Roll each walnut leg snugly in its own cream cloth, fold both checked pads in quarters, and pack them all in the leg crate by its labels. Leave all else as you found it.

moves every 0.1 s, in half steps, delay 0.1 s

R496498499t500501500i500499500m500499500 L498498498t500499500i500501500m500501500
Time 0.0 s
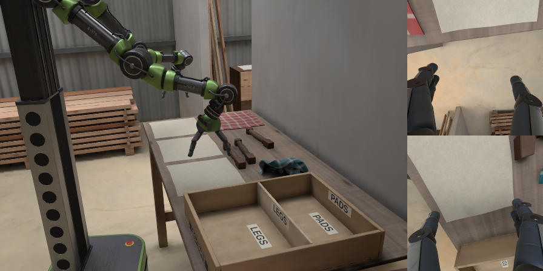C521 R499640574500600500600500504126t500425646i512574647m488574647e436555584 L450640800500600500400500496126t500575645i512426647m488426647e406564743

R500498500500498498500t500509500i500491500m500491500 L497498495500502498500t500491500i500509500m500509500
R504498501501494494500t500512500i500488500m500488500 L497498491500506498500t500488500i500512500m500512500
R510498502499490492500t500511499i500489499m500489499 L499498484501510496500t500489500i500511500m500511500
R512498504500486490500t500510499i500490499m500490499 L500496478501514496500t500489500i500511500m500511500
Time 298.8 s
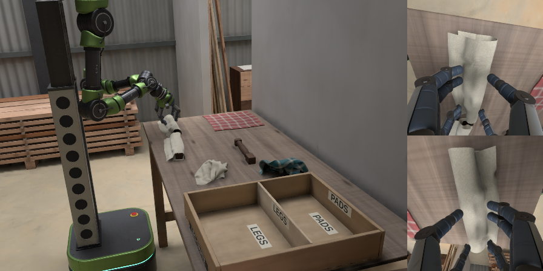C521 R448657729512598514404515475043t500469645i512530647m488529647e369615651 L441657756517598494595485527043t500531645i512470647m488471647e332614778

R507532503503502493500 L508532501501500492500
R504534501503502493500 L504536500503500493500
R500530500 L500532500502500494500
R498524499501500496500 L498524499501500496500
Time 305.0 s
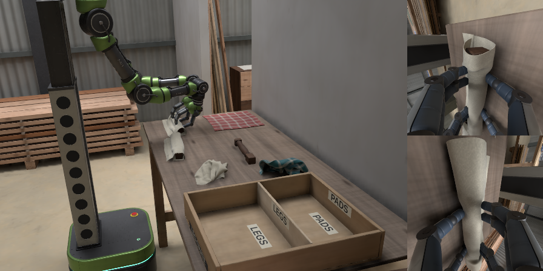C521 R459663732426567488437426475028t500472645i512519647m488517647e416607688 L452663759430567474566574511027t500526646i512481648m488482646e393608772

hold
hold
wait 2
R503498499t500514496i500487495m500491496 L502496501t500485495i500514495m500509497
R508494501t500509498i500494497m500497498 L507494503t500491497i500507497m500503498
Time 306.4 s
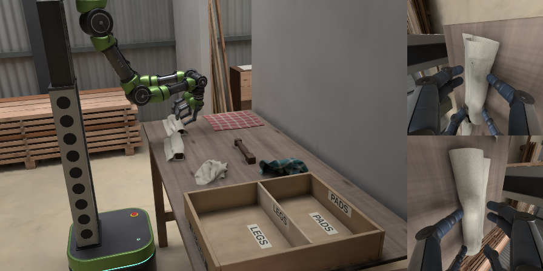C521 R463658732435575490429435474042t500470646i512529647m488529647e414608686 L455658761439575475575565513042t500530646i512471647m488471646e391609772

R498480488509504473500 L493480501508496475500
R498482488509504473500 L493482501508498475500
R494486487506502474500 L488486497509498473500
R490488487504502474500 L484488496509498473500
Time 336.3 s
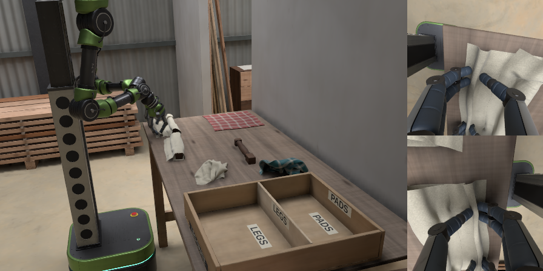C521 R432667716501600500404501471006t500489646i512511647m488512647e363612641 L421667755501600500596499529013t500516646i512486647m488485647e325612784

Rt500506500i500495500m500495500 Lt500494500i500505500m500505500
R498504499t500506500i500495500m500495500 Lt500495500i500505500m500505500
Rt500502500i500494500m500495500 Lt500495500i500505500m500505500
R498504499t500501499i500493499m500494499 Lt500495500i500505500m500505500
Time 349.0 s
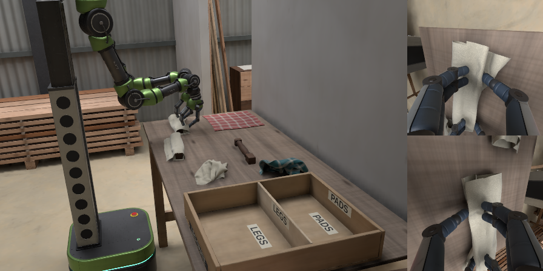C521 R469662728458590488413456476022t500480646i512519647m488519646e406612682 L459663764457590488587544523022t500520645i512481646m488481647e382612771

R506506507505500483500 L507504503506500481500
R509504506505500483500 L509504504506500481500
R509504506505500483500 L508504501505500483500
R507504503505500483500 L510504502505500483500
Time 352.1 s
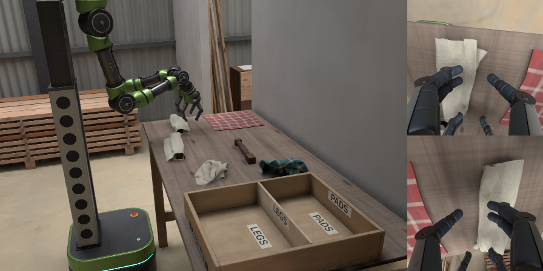C521 R475656734489599502404490473044t500469646i512530647m488530646e396615676 L466656765492599493596510525044t500531645i512470647m488470647e369615771

R461498501503500503500 L464500488495500502500
R459500501503500503500 L464500488
R455502499503500503500 L461502489495500502500
R456502497503500503500 L461502489
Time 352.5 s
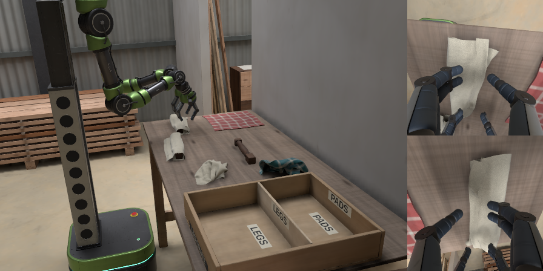C521 R468656734487599504404489473044t500469646i512530647m488530646e392616674 L460656764491599490596512525044t500531645i512470647m488470647e364616771

R456504497502500505500 L461504489
R458504498 L463504490497500501500
R464504498 L471504493497500501500
R473504498501500503500 L478502496
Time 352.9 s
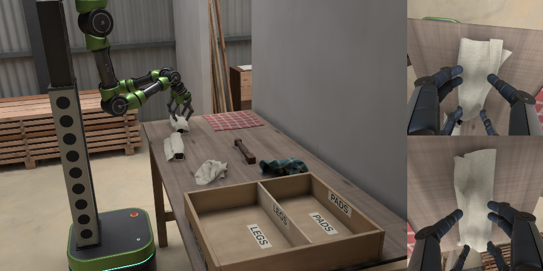C521 R461656734485599506405487473044t500469646i512530647m488530646e388616671 L454657762490599488596513525044t500531645i512470647m488470647e358617772

L486502497497502501500
R492500499
hold
hold
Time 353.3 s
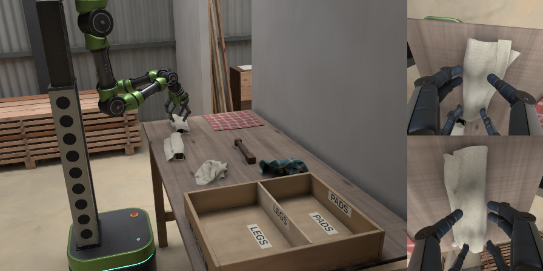C521 R458657734484599506405486473044t500469646i512530647m488530646e386617670 L451657761489599487596514524044t500531645i512470647m488470647e356617772

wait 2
R498502499 L498502499
R496506499 L498504499
R496512499500502500500 L498510499500502500500
R494516498499504502500 L496514499499504502500
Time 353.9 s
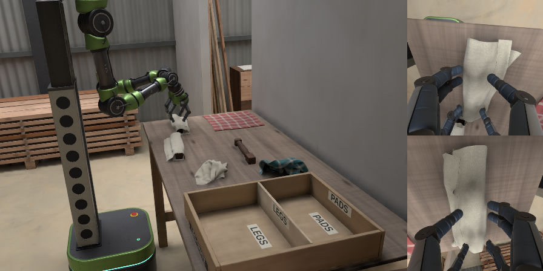C521 R458657734484598506405486473044t500469646i512530647m488530646e386617670 L451657761489598486596514524044t500531645i512470647m488470647e356617772

R494518498 L496518499
R494518500499504502500 L496520499499504502500
R496518500 L496520499499504502500
R496518499501502503500 L496518499
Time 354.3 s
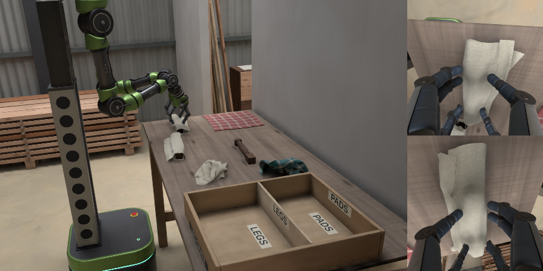C521 R457660733483598506404485475044t500469646i512530647m488530646e386617669 L451660761488598486596515522044t500531645i512470647m488470647e356617772

R496518499 L496518500501502503500
R496518499 L496518500
R496516499499500502500 L498514499499500502500
R496512499 L498512499499500502500
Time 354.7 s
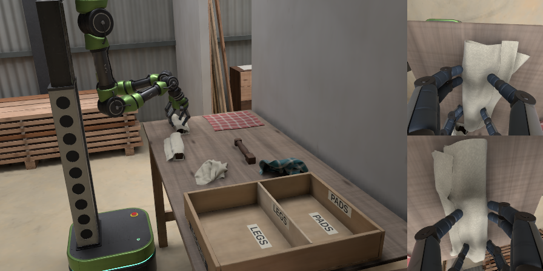C521 R457664733482598507404484476044t500469646i512530647m488530646e385617669 L450664761486598487597516521044t500531645i512470647m488470647e356617772

hold
hold
hold
hold
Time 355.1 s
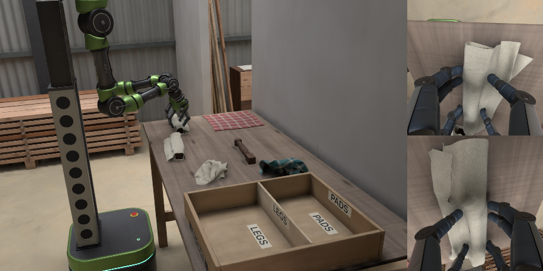C521 R456665733481598506405483476044t500469646i512530647m488530646e385617669 L450665761485598486596517520044t500531645i512470647m488470647e356617772

Rt500505500i500495500m500495500 Lt500495500i500505500m500505500
hold
Rt500505500i500495500m500495500 Lt500495500i500505500m500505500
Rt500505500i500495500m500495500 Lt500495500i500505500m500505500
Rt500505500i500495500m500495500 Lt500495500i500505500m500505500
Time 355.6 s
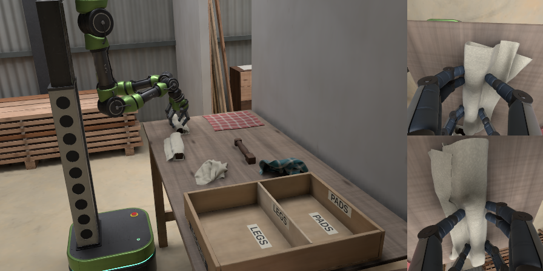C521 R456665733481598506405483476034t500474646i512525647m488525646e385617669 L450665761485598486596517520034t500526645i512475647m488475647e356617772

Rt500506500i500495500m500495500 Lt500495500i500505500m500505500
Rt500506500i500494500m500495500 Lt500495500i500505500m500505500
Rt500502499m500495500 Lt500494500i500506500m500506500
Ri500493499m500494500 Lt500499499m500507499
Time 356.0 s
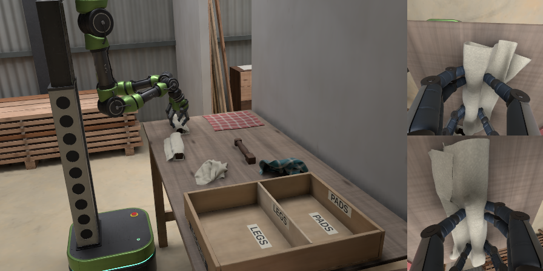C521 R456665733481598506405483476030t500476647i512523648m488522647e385617669 L450665761485598486596517520029t500523646i512478648m488478648e356617772

Ri500492499m500493499 Li500508499m500508499
Ri500492499m500493499 Lt500498499i500508499m500504499
Rt500502499i500492499m500492499 Lt500498499i500508499
Ri500497499 Li500504499m500504499
Ri500496498m500497499 Lt500492498i500507497m500507498
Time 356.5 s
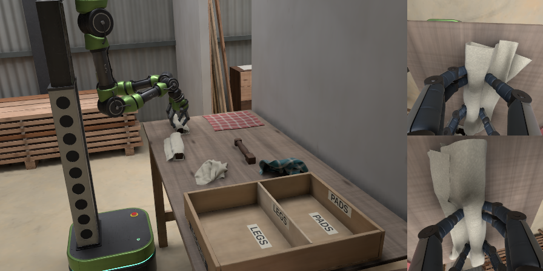C521 R456665733481598506405483476030t500472646i512519648m488519648e385617669 L450665761485598486596517521029t500526646i512481648m488481648e356617772

Rt500509497i500492497m500493497 Lt500487496i500511496m500511496
Rt500514496i500488496m500489496 Lt500483494i500514495m500514495
Rt500518494i500485495m500486495
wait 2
Rt500517495
hold
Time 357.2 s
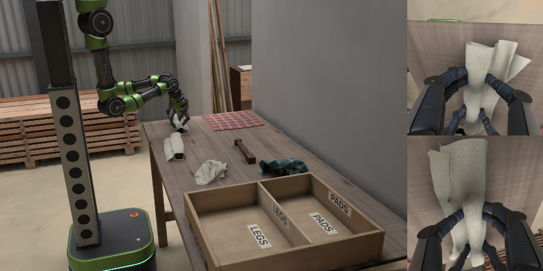C521 R456665733481598506405483476029t500473645i512519647m488519647e385617669 L450665761485598486596517520027t500525645i512481647m488481647e356617772

hold
R498498499501500498500 L498496499501500498500
R498494499501502496500 L496494499501500496500
R498488499500502494500 L496488499501500492500
R496482500502502490500 L496482499502498490500
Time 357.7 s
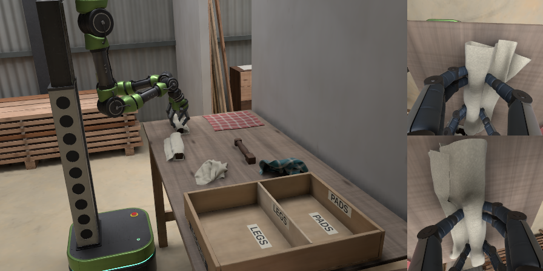C521 R456665733482598507404484476029t500473646i512519647m488519648e385617669 L450665761486598487597516520027t500525645i512481647m488481647e355617772

R496476500503502486500m500486495 L496478499503498488500
R496474500504502484500i500486495 L494474498503498486500
R496472499505502483500 L496472499505498483500
R498470499505502483500 L498470499504498480500
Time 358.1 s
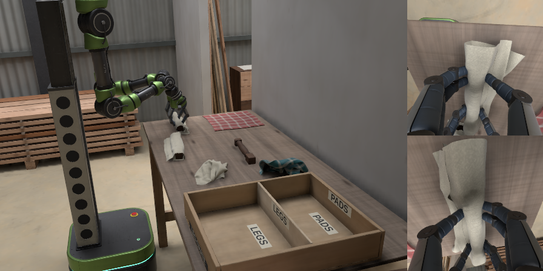C521 R456661733490599508403492477029t500473646i512519647m488519648e383617667 L450661761494599488597509522027t500525645i512481647m488481647e352617772

R498470499503502482500 L498470499504498480500
R500470500504502480500 L500470500504498480500
R502470501504502480500 L502470501506498481500
R502468501506502481500 L504468500506498481500
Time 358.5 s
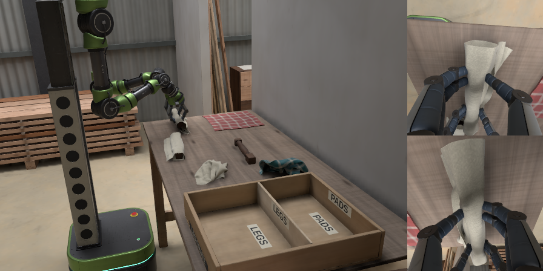C521 R457656733501599511403503478029t500473646i512519647m488519648e380617664 L450656761505599490597497523027t500525645i512481647m488481647e347617773

R504468501506502481500 L504468500506496481500
R504468501506502481500 L504470501504496480500
R504470501504502480500 L504470501504496480500
R504470501504502480500 L504470501504498480500
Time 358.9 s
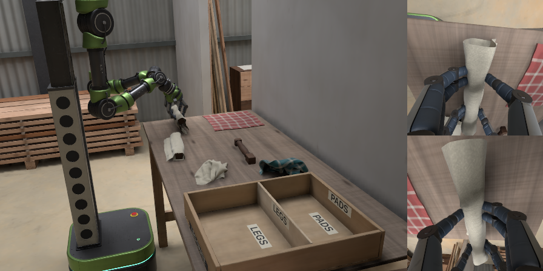C521 R458651734512598514403514479029t500473646i512519647m488519648e377617661 L452651761516598493596486524027t500525645i512481647m488481647e343616774

R506470502504504480500 L504470501504498480500
R504470500506504481500 L506470500504498480500
R504470501506502481500 L504470500506496481500
R504470501506502481500 L504470500504496480500
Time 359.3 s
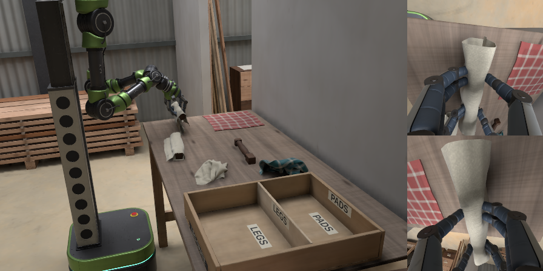C521 R459647734523596516405526481029t500473646i512518647m488519648e375616658 L453647762528596496594474524027t500525645i512482647m488481647e339616775

R506470502506502481500 L504470500504496480500
R504472501505502483500 L504472500503498482500
R504476501504502484500 L504474501504498484500
R504478501503502486500 L504478501503498486500
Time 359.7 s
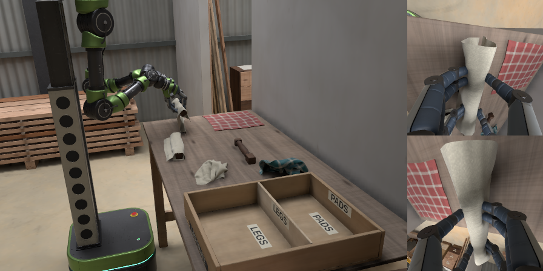C521 R460642735533593518409536482029t500473646i512518647m488519648e374616656 L454642762538593499590464525027t500525645i512482647m488481647e335615776

R502484501502502490500 L502484501502498490500
R500488500501502492500 L502488501501498492500
R500492500
hold
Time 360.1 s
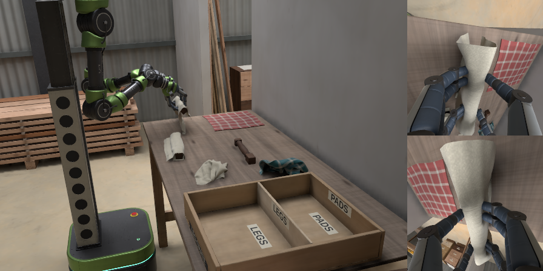C521 R461639735539590519411542483029t500473646i512518647m488519648e373616654 L455639762543590500587458525027t500525645i512482647m488481647e334615776

hold
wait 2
R498496499 L498496499
R500494500 L500494500
R503490499501502498500 L504490500
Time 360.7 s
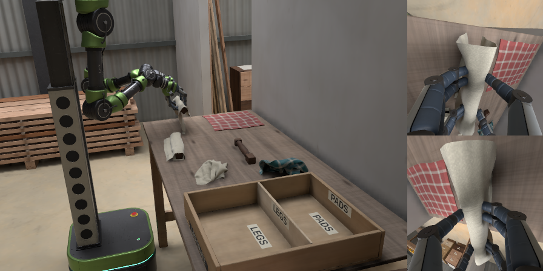C521 R461639735539590519411542483029t500473646i512518647m488519648e373616654 L455639762544590500587458525027t500525645i512482647m488481647e334615777

R506488500 L506488500501500498500
R508486501501502496500 L508486501
R510484502 L509484504500498496500
R514482503501502496500 L511482504500498496500
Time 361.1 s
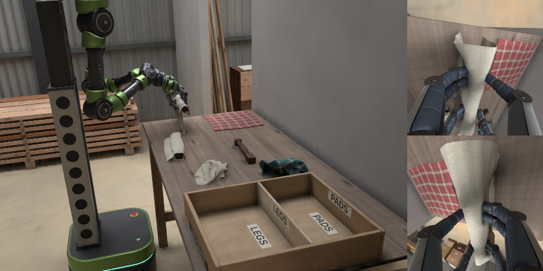C521 R463637735540590519411543484029t500473646i512518647m488519648e374616655 L457637762544590501587457524027t500525645i512482647m488481647e335615776

R516482504502502494500 L516482504500498494500
R519482506 L519482506
R521484506502500494500 L521484506502498494500
R529484507502500494500 L529484507502498494500
